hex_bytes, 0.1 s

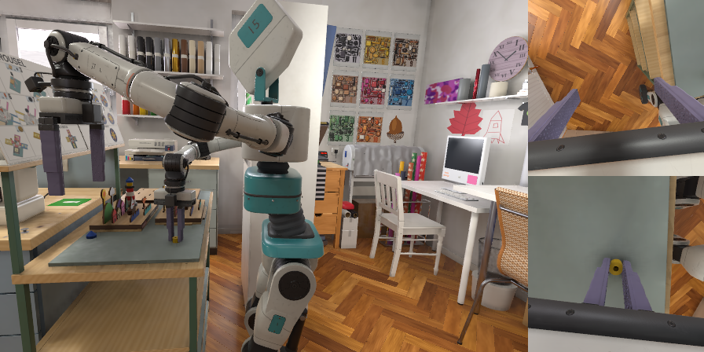R -289 387 946, 0 100 0, 99 0 -11, 21. L -378 127 590, 0 100 0, 0 0 100, 128. Base. Camera 416, 1 17 99, 100 -4 0

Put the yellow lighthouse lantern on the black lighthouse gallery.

8008017CD800800800FFA800800800800800800000800800800
